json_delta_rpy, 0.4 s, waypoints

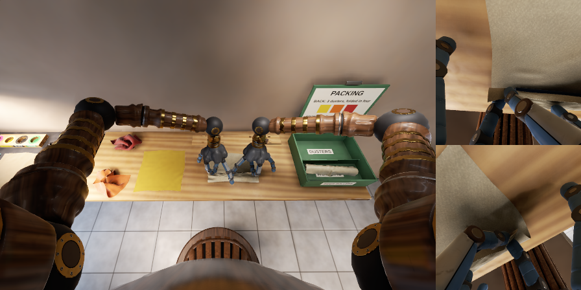R 486 -190 45, -34 1 -94, -93 -15 33, 0, tips 0 -9 174, 115 0 177, 0 9 173, -116 0 177. L 494 18 46, -29 0 -96, 73 -64 -23, 0, tips 0 3 180, 116 0 177, 3 -12 182, -116 0 177. Base. Head 0 56. Camera 109 -1 871, 55 0 -83, 0 -100 0

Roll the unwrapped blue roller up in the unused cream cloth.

{"right": {"position": {"x": 5.3, "y": 0.7, "z": -0.6}, "rotation": {"roll": 0.1, "pitch": -1.0, "yaw": 0.0}, "thumb": {"thumb_x": 0.0, "thumb_y": 8.5, "thumb_z": -5.0}, "index": {"index_x": 0.1, "index_y": 0.0, "index_z": -0.1}, "middle": {"middle_x": 0.0, "middle_y": -13.5, "middle_z": -8.5}, "ring": {"ring_x": 1.0, "ring_y": 0.0, "ring_z": 0.0}}, "left": {"position": {"x": 4.2, "y": -1.4, "z": -1.4}, "rotation": {"roll": 0.1, "pitch": -0.8, "yaw": 0.0}, "thumb": {"thumb_x": 0.0, "thumb_y": 9.5, "thumb_z": -0.8}, "index": {"index_x": 28.6, "index_y": 0.0, "index_z": -18.0}, "middle": {"middle_x": -3.5, "middle_y": 4.2, "middle_z": -3.6}, "ring": {"ring_x": -28.7, "ring_y": 0.0, "ring_z": -18.3}}, "base": {"forward": 0.1, "left": 0.0, "turn_left": 0.0}}
